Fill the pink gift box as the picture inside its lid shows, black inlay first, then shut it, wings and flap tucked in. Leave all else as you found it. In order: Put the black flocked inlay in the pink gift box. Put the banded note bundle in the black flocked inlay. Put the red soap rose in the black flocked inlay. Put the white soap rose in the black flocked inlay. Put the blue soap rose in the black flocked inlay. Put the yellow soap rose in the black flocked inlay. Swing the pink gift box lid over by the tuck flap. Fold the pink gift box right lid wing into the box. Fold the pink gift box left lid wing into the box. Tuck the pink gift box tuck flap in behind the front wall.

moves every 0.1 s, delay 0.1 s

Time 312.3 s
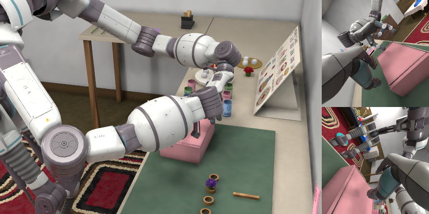C530 R510689561508575566409479535047t523511653i521604654m508554593e433658469 L552691576508592462548530582028t521475653i522408655m509446593e486664695

R473481468e474487472 L493466527
R475482469 L493468526
R480485474t500499500 L495474521
R485490482 L496483515
R493495491 L498492508
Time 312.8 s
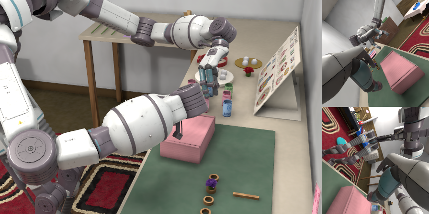C530 R497679545508575566409479535057t521504653i521611654m508554593e420653457 L548675589509592462548530582039t521483653i521401655m509446593e484659706

hold
hold
hold
hold
hold
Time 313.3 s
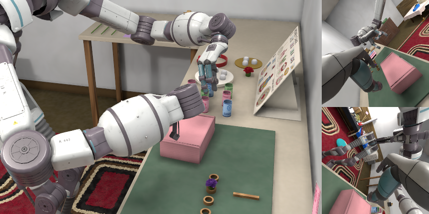C530 R496678544507575566409478535058t521504653i521611654m508554593e420652457 L548674591508592462548530582039t521483653i521401655m509446593e484658706

hold
R500500500
hold
hold
hold
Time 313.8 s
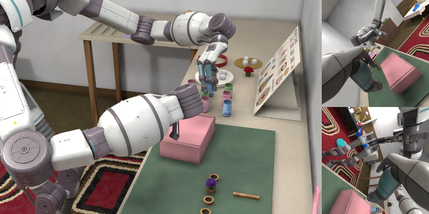C530 R496678544507575566409478535058t521504653i521611654m508554593e420652457 L548674591508592462548530582039t521483653i521401655m509446593e484658706

hold
hold
hold
hold
hold
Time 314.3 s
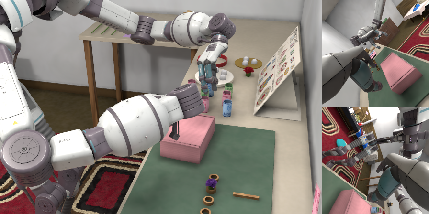C530 R496678544507575566409478535058t521504653i521611654m508554593e420652457 L548673590508592462548530582039t521483653i521401655m509446593e484658706

done
